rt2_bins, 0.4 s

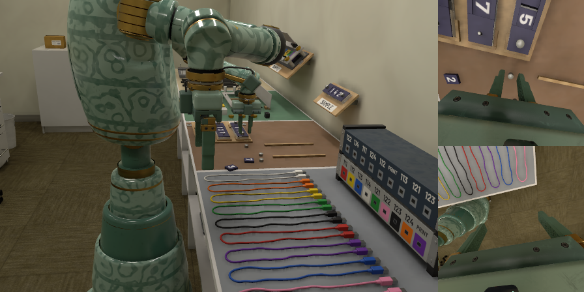R 159 -580 289, 0 0 -100, 0 -100 0, 110. L 423 224 65, -1 0 -100, 100 -2 -1, 27. Base. Camera 74 -1277 557, 15 93 -34, 99 -15 3

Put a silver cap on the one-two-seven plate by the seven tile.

0 128 128 128 128 128 128 0 149 63 123 127 127 128 192 128 128 128
